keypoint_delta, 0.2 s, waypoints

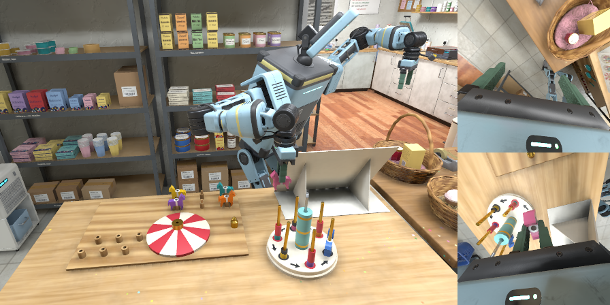R 163 499 840, -1 100 1, -8 -1 100, 18. L 861 347 1450, 0 100 0, -69 0 -72, 110. Base. Camera 727, -1 44 90, 100 2 0

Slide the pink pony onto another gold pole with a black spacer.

R539499482500500516503501480 L500500500
